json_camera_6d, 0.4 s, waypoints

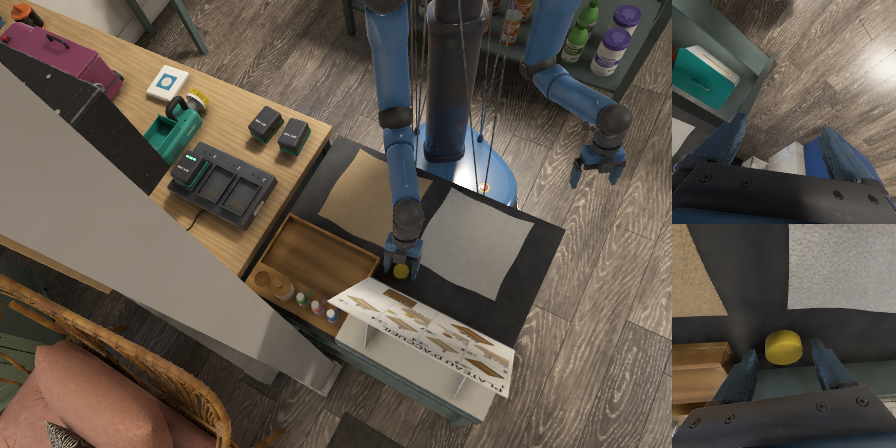R 184 133 1452, 1 71 70, 93 25 -26, 68. L 722 -122 1430, 15 61 78, 99 -9 -12, 94. Base. Camera 2278, -14 -38 -91
{"right": {"position": [0.184, 0.133, 1.452], "rotation": [0.362, -0.655, 0.663, 0.932, 0.250, -0.262], "gripper": 0.068}, "left": {"position": [0.722, -0.122, 1.430], "rotation": [0.002, -0.788, 0.615, 0.989, -0.090, -0.118], "gripper": 0.094}, "base": [0.000, 0.000, 0.000]}

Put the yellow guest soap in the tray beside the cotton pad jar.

{"right": {"position": [0.185, 0.133, 1.452], "rotation": [0.362, -0.655, 0.663, 0.932, 0.250, -0.262], "gripper": 0.040}, "left": {"position": [0.722, -0.122, 1.430], "rotation": [0.002, -0.788, 0.615, 0.989, -0.090, -0.117], "gripper": 0.094}, "base": [0.000, 0.000, 0.000]}
